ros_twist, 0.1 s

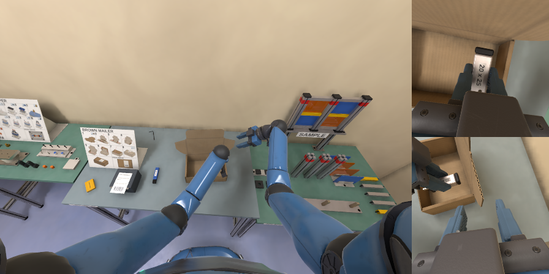R 643 -220 197, 24 66 -72, 97 -18 15, 50. L 582 -93 105, 40 -1 -92, -1 -100 0, 27. Base. Camera 108 -4 869, 65 -3 -76, -5 -100 0

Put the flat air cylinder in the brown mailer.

right_twist: {linear: {x: 0.000, y: 0.000, z: 0.000}, angular: {x: 0.00, y: 0.00, z: 0.00}}
right_gripper: {position: 0.050}
left_twist: {linear: {x: 0.002, y: 0.002, z: -0.177}, angular: {x: 0.01, y: 0.17, z: -0.04}}
left_gripper: {position: 0.015}
cmd_vel: {linear: {x: 0.000, y: 0.000}, angular: {z: 0.00}}
